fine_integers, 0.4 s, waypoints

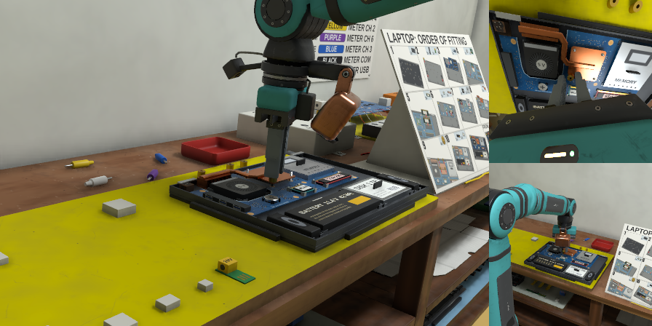R 578 -101 859, 0 0 -100, 11 -99 0, 19. Camera 317 675 1086, 36 -90 -27, -91 -39 10
57824,-10137,85944,31359,1657,7,1863

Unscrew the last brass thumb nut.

57907,-10148,85553,31357,1665,12,1863
